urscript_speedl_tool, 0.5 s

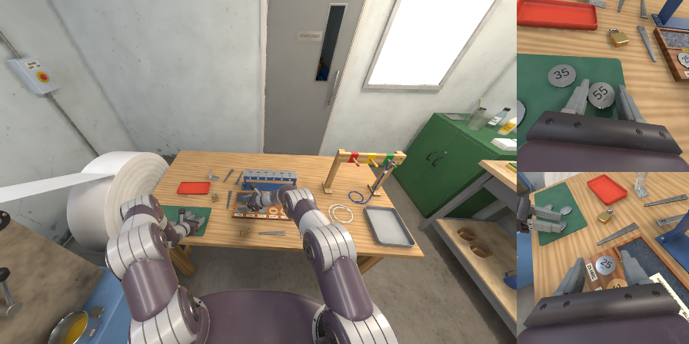R -84 773 571, -75 58 30, 37 -1 93, 64. L -330 833 509, 18 60 78, 97 1 -23, 49. Base. Camera 1706, 0 69 73, 100 0 0

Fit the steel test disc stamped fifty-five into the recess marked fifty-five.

speedl(in_tool([-0.018, 0.018, -0.047, -0.12, 0.01, 0.14]), a=5) # right
rq_move(180) # right
speedl(in_tool([0.041, 0.017, -0.023, -0.03, 0.00, 0.02]), a=5) # left
rq_move(149) # left
set_base([0.000, 0.000, 0.000])
